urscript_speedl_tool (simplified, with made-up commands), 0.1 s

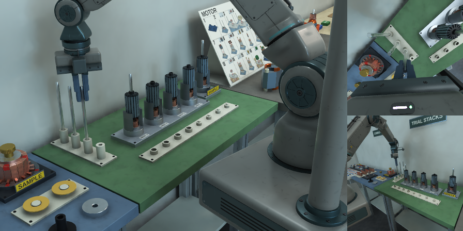R -244 453 1087, 0 100 0, 97 0 26, 8. Camera 1407, -1 43 90, 100 1 0

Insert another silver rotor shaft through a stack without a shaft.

speedl(in_tool([0.011, 0.017, -0.203, 0.00, 0.00, 0.00]), a=5)
rq_move(255)
